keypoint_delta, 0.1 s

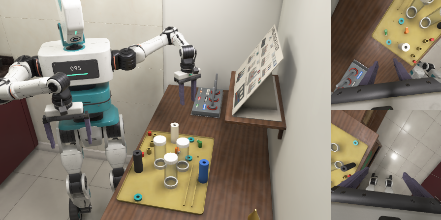R -375 733 947, 0 100 0, -99 0 -17, 128. L 104 786 1352, 3 100 -3, -86 1 -52, 56. Base. Camera 985, -1 53 85, 100 1 0

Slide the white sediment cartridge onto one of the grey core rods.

R500500500 L467512462499499495499501495 B500500500
